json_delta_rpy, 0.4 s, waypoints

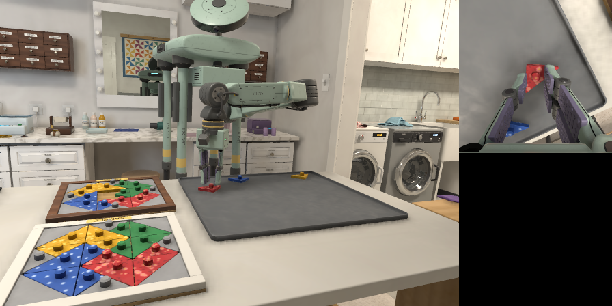R 579 -213 45, 0 0 -100, -71 -70 0, 26. Base. Camera 1373 -589 293, -86 47 -19, 47 88 4

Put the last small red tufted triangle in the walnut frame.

{"arm": {"position": {"x": 0.8, "y": 0.2, "z": -9.2}, "rotation": {"roll": -0.1, "pitch": -0.1, "yaw": 0.0}}, "base": {"forward": 0.1, "left": 0.0, "turn_left": 0.0}}
